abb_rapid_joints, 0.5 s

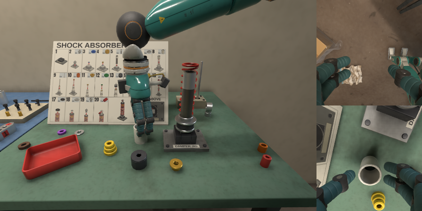R joints 79 70 -82 104 -95 71 75, 453 -282 54, 0 -1 -100, -92 40 -1, 45, tips 0 -31 145, 12 31 146, -12 30 146. L joints 69 119 -50 114 -64 90 -71, 316 464 307, 0 0 -100, 0 -100 0, 60, tips 0 39 145, 12 -38 146, -12 -38 146. Torso joints 471. Base. Head -46 25. Camera 172 -66 275, 63 -65 -42, -72 -70 0
T_ROB_R: MoveAbsJ [78.9,70.4,-82.1,103.6,-95.0,70.6,75.1], vmax, fine, tool0;
T_ROB_R: g_MoveTo 44.8;
T_ROB_R: Set_thumb [0.0,-31.1,145.2];
T_ROB_R: Set_index [11.5,31.2,146.4];
T_ROB_R: Set_middle [-11.5,30.4,146.5];
T_ROB_L: MoveAbsJ [69.0,119.5,-49.7,114.2,-64.4,90.3,-71.3], vmax, fine, tool0;
T_ROB_L: g_MoveTo 59.6;
T_ROB_L: Set_thumb [0.0,39.0,145.3];
T_ROB_L: Set_index [11.5,-37.7,146.1];
T_ROB_L: Set_middle [-11.5,-37.7,146.1];
Set_torso [471.1];
Set_base [0.0,0.0,0.0];
Set_head [-45.7,24.7];

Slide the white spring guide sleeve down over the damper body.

T_ROB_R: MoveAbsJ [78.9,70.4,-82.1,103.5,-95.0,70.5,75.0], vmax, fine, tool0;
T_ROB_R: g_MoveTo 36.7;
T_ROB_R: Set_thumb [0.0,-28.1,145.1];
T_ROB_R: Set_index [11.5,26.1,146.4];
T_ROB_R: Set_middle [-11.5,26.4,146.5];
T_ROB_L: g_MoveTo 60.0;
T_ROB_L: Set_thumb [0.0,39.3,145.4];
T_ROB_L: Set_index [11.5,-38.0,146.1];
T_ROB_L: Set_middle [-11.5,-38.0,146.1];
Set_base [0.1,0.0,0.0];
